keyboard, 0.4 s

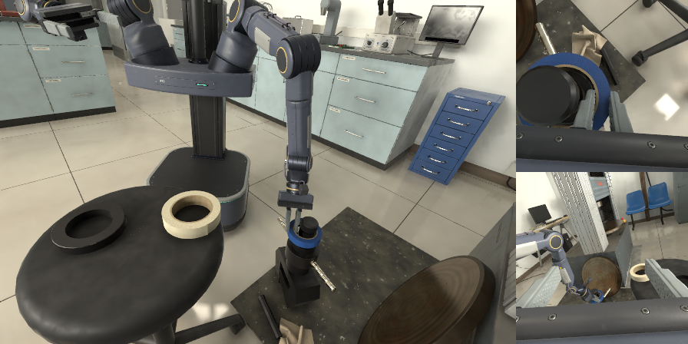R -377 32 627, 88 7 -47, -48 21 -85, 110. L 159 562 545, -4 88 -48, -100 0 7, 17. Camera 900, 4 54 84, 100 -8 0

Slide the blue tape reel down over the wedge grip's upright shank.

L> f21 w1 x17
